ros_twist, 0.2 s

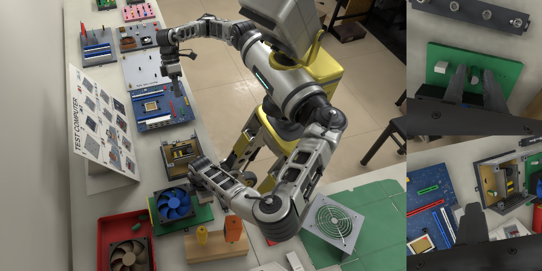R 311 -243 170, 5 50 -87, 9 86 50, 0. L 372 138 35, 0 0 -100, 11 99 0, 24. Base. Camera 539 559 996, -23 -56 -80, -92 39 -1

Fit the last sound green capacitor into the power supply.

right_twist: {linear: {x: 0.000, y: 0.000, z: 0.000}, angular: {x: 0.00, y: 0.00, z: 0.00}}
right_gripper: {position: 0.000}
left_twist: {linear: {x: 0.002, y: -0.001, z: 0.002}, angular: {x: 0.00, y: 0.00, z: 0.00}}
left_gripper: {position: 0.000}
cmd_vel: {linear: {x: 0.000, y: 0.000}, angular: {z: 0.00}}
